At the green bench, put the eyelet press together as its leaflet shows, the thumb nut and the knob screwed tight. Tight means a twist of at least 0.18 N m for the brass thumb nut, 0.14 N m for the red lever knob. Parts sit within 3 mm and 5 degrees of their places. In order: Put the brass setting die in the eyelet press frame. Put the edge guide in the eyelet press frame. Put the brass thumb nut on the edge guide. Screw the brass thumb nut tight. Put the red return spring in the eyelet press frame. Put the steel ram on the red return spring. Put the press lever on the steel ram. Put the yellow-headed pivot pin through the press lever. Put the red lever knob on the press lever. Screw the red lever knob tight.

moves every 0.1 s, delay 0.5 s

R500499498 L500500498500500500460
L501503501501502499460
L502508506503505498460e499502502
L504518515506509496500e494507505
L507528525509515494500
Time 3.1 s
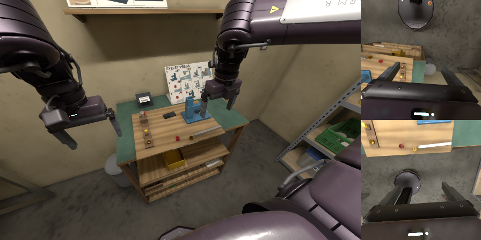C543 R536577340500600500592500538110e590501286 L441575304500600500408500462110e406501236 E478542

L509537532512520493460
L511543538515523493460
L512546540517524493500e486528518
L512546540518524494500e489528519
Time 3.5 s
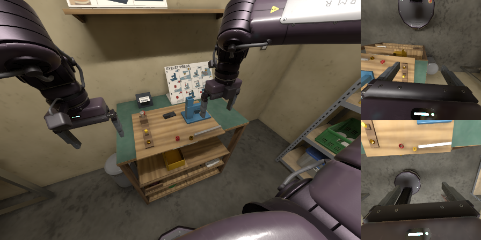C543 R536577339500600500592500538110e590502286 L441577306501600501406502465110e406501236 E478542

R500499498 L512545540520523495500e491531521
L512544540521523496500e492535522
L512544540522522498500e493540523
L512544540523521499500e494547523
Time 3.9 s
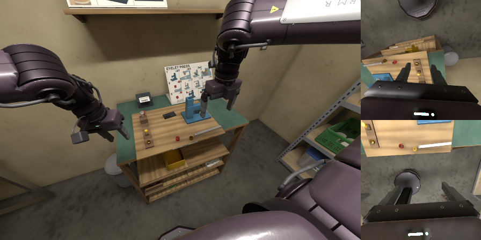C543 R536577339500600500592500538110e590501286 L446595322515597518401516499046e400510243 E478542

L510543535521518500500e497549521
L507541529518514500500e500545517
L505533518512509500500e501539512
L502523506506504501500e500527506
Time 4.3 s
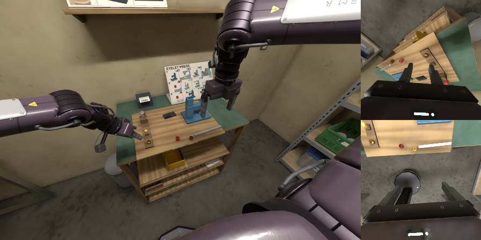C543 R536577339500600500592500538110e590502285 L451616340531588536409516538042e396523251 E478542

L500512500
hold
L499500499
hold
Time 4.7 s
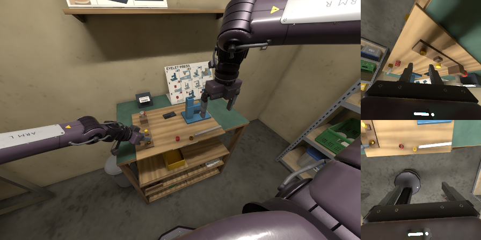C543 R536578339500600500592500538110e590502285 L456635354542576550422503562042e395542260 E478542

hold
hold
hold
L500499497
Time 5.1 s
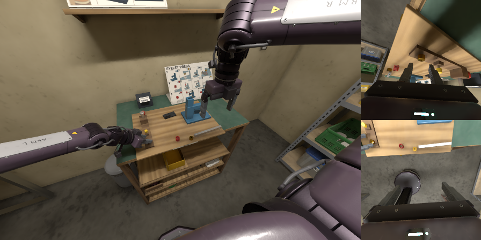C543 R536577339500600500592500538110e590502285 L456639356543574551423500564042e394549262 E478542

hold
hold
hold
L500501499
L500504499
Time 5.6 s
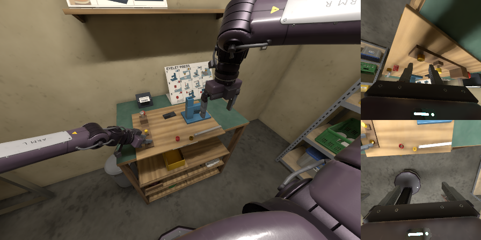C543 R536578339500600500592500538110e590502285 L456639356543574551423500564042e395550261 E478542

L500508499
L500510500
L500509499500500499500
L500505499500500499475
L500503499
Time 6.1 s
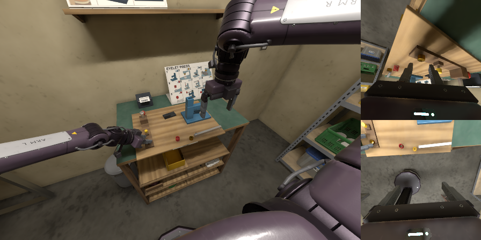C543 R536578339500600500592500538110e590502285 L456640355543574551423500564042e394550261 E478542

L500502499
hold
hold
hold
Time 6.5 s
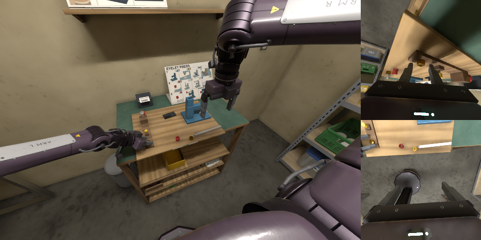C543 R536578339500600500592500538110e590502285 L456643356543574551423500564042e395552262 E478542

hold
hold
L500493499
L500484499
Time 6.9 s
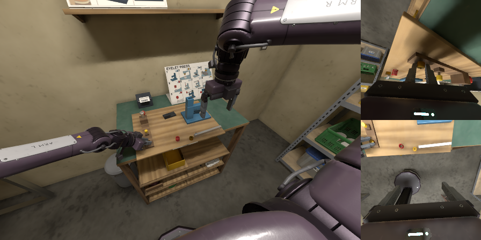C543 R536578339500600500592500538110e590502285 L456645356543574551423501564021e395553263 E478542

L500472498
L500461498e498477494
L500450499e499470492
L500443499
L500440499
L500440498
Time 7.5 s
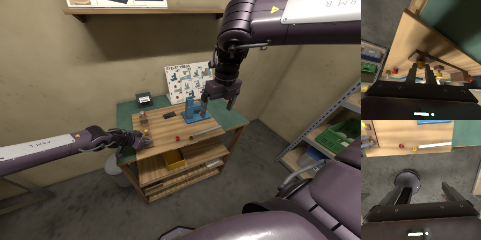C543 R536578339500600500592500538110e590502285 L456642356543574551423501564021e395552262 E478542

L500445498e503475491
L500453499e505477493
L500467499
L500480499
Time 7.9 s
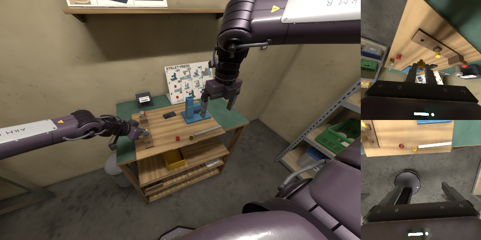C543 R536577339500600500592500538110e590501285 L456621356543574552423501564021e393540257 E478542

L500490499
hold
hold
L499500499
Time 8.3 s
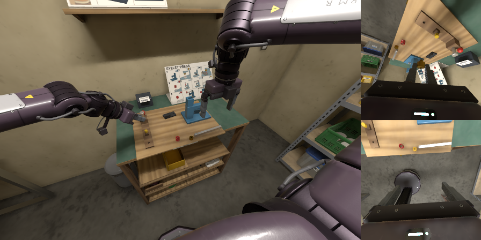C543 R536577339500600500592500538110e590501285 L456597356543574551423501564021e393529252 E478542

hold
R500495499e497495502 L500495498e501496502
R500488499e497488502 L500488498e501489502
R500481498e497482502 L500481498e501483502
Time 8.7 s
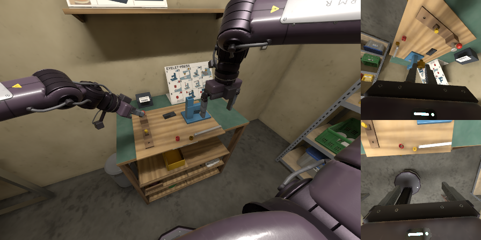C543 R536577339500600500592500538110e590501285 L456592356543574551423501564021e394527251 E478542

R500476498e497479502 L500476498e501480502
R499473498e496477501 L500473498e502478502
R499476498e496478501 L499476499e502479502
R500480499e497480502 L499480499e501482502
R500481499e497480503 L500481499e501483502
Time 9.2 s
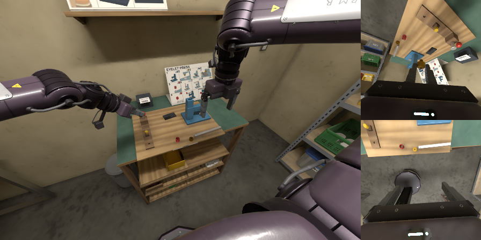C543 R536577339500600500592500538110e590502285 L456592356543574551423501564021e394528251 E478542

R500480499e497480503 L500480499e501482502
R500480498e497480503 L500480498e501481502
R500481498e498480503 L500480498e501481502
R499481498e498480503 L499481498e501482502
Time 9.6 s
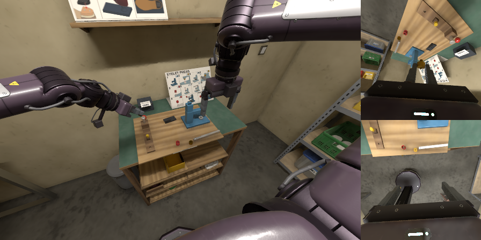C543 R536575339500600500592500538110e590501285 L456590356543574551423501564021e394526251 E478542

R499485498e498482504 L499485498e500484503
R500492498e499489504 L500492498e501491503
L500498499
hold
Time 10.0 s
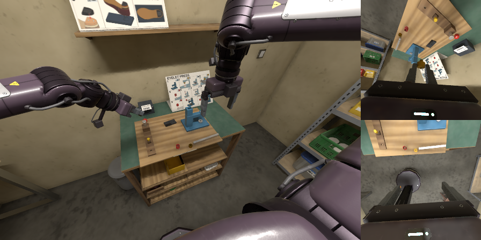C543 R536576339500600500592500538110e590502285 L456590356543574551423501564021e394527251 E478542

hold
hold
hold
B502499497
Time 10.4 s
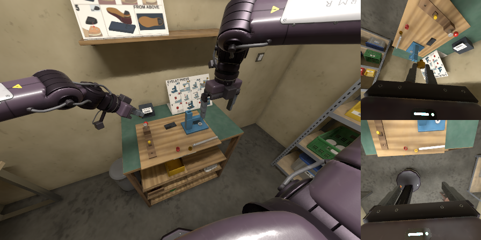C543 R536577339500600500592500538110e590502285 L456592356543574551423501564021e394527251 E478542

B507497489
R500500500 B514493480
B521490471
L502501503 B528487462
B533484454
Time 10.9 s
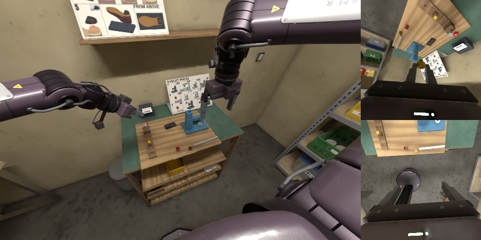C543 R536577339500600500592500538110e590502285 L456592356543574551423501564021e394527251 E478542

B537481448
B540479443
B542478438
B544477435
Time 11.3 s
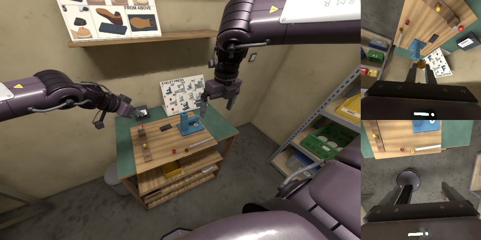C542 R536577340500600500592500538110e590502287 L456592357543574552423501564021e394527254 E478542

B545476434
B545476435
B544477437
B542478440
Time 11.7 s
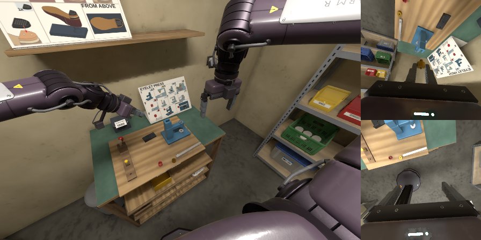C543 R536577340500600500592500538110e593501286 L456592356544574551423501564021e396527257 E478542

B539480444
B535482449
B530485456
B525488464
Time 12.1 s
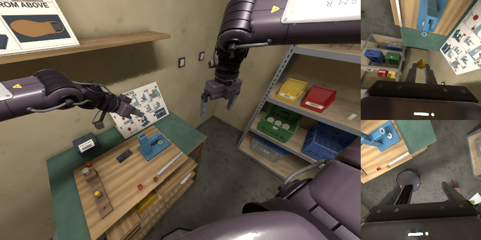C543 R537577339500600500592500538110e591502285 L456592356543574551423501564021e394527251 E478542

B519491473
B513494482
B506497491
hold
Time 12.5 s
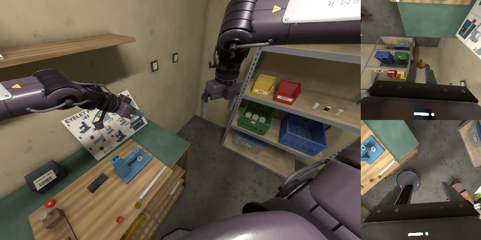C543 R537577339500600500592500538110e591502284 L456592355543574551423501564021e394526250 E478542

hold
hold
hold
hold
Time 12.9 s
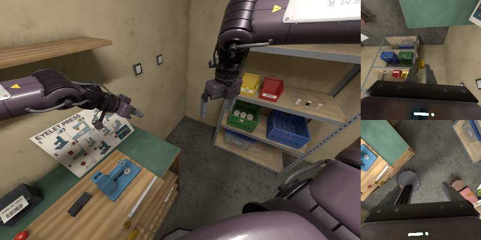C543 R536577338500600500592500538110e590501284 L456592355543574551423501564021e393526250 E478542

L500500500 E504501
E520506
E549513
E582522
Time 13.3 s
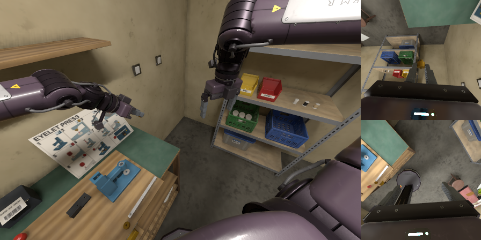C543 R536577339500600500592500538110e591502286 L456592356543574551423501564021e394527252 E478542

E612530
E632536
E640538
E635537
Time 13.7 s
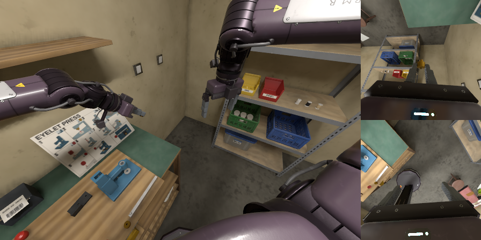C543 R539577338500600500593500536110e592501283 L459592357545574550425501566021e394527253 E479543

E618532
E590525
E555515
R498499499
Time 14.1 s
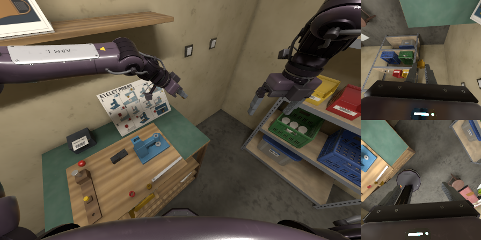C550 R582575314500600500600500494110e607499242 L517589364561574527459501591021e415524297 E504550

hold
hold
hold
hold
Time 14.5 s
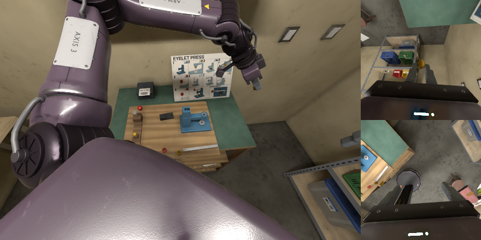C558 R614572262500600500582500443110e598496187 L584586338567574492512501599021e463521334 E535558

hold
L494503502500502500500
L487508506501506501500
L477516512502511502500
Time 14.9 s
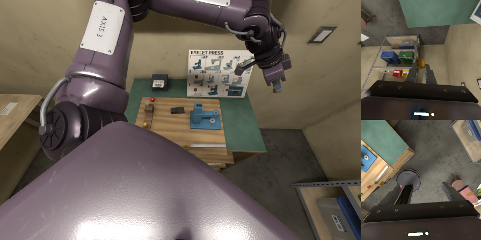C560 R617571252500600500577500436110e594495179 L594586331565574485521501598021e472521337 E540559

L468523518502515503500
L461530522502519503500
L457534524502521503500
L457537524501522503500
L460540522501523503500e506519506
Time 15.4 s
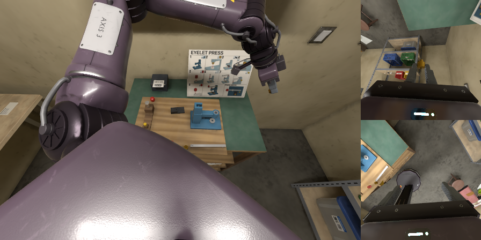C560 R617571252500600500577500436110e594495179 L590589333564575482527500596021e471521338 E540559

L465544518500524502500e514526507
L469549515499524501500e524528505
L473552512499523500500e532527501
L477554509498523499500e540530498
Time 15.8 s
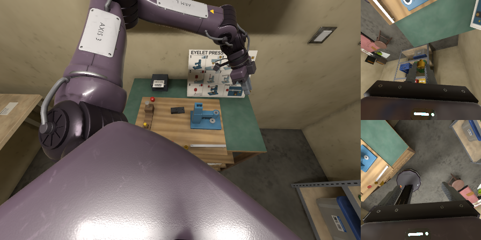C560 R617571252500600500577500436110e594495179 L576601341554578469551499586021e465525340 E540559

L480555507498522498500e544537493
L482555505497521497500e544543490
L487547498497517498500
L493537489499513498500
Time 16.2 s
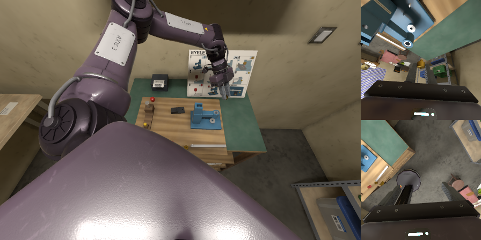C560 R617571252500600500577500436110e594495179 L559623351535579450581502559021e470535343 E540559

L499524477
L503512469500501499500
L504504474500500500500
L503501482
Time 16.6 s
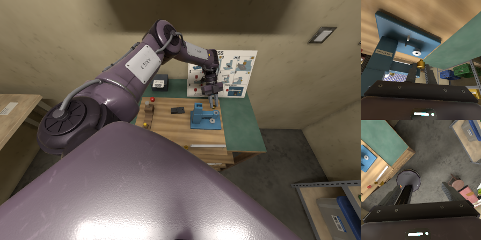C560 R616571252500600500577500436110e594495179 L550648354519575437595501530021e487550340 E540559

L501499490
hold
hold
hold
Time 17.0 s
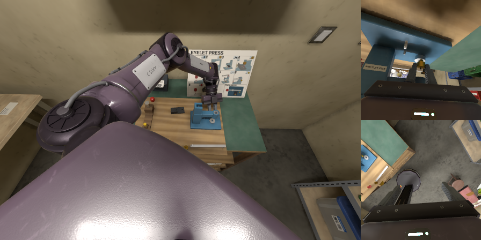C560 R616571252500600500577500436110e594495178 L551658344515574435598500522021e490557338 E540559

L501498496497500500500
L501499498494500500500
L501499499493500499500
L500499498493500498500
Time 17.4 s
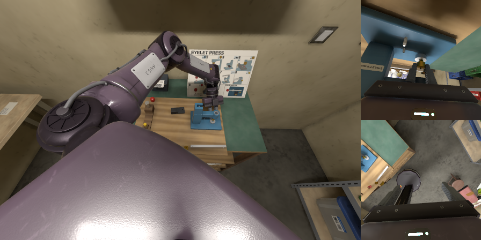C560 R616571252500600500577500436110e594495178 L551658341514574435598500522021e490556338 E540559

L499500498494500498500
L498500498496500499500
L498499499498499500500
hold
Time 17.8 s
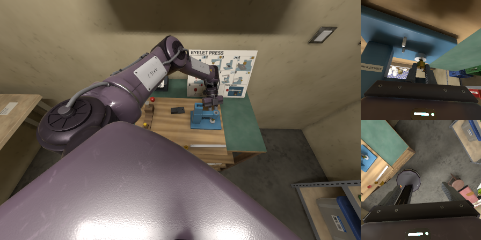C560 R616571252500600500577500436110e594495178 L551658342514571431598501521021e491559338 E540559

L498499499
hold
hold
L498499499
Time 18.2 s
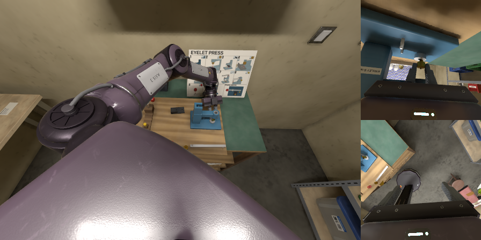C560 R616571252500600500577500436110e594495179 L551658341516565425598501521021e492564336 E540559

L497498498500501499500
hold
L497498498500500500500
hold
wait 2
